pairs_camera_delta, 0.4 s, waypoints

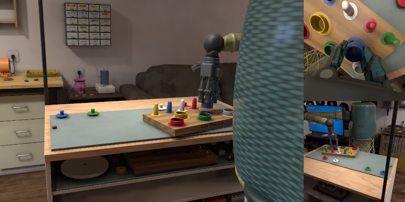R 237 -9 1239, -9 99 10, 66 -1 75, 48. Camera 380, 2 -97 -24

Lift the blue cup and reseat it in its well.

position x=-2 y=+1 z=-5 rotation rx=+8.3 ry=+1.1 rz=-3.4 grip=-11
